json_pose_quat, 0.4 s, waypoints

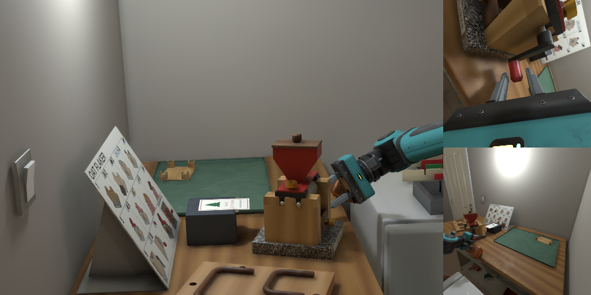R 418 -268 54, 85 33 -42, 48 -14 86, 37. Base. Camera 557 1390 616, 5 -97 -25, -100 -4 -5
{"arm": {"position": [0.418, -0.268, 0.054], "rotation": [0.231, 0.579, 0.612, 0.486], "gripper": 0.037}, "base": [0.000, 0.000, 0.000]}

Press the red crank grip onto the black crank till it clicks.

{"arm": {"position": [0.392, -0.279, 0.069]}}
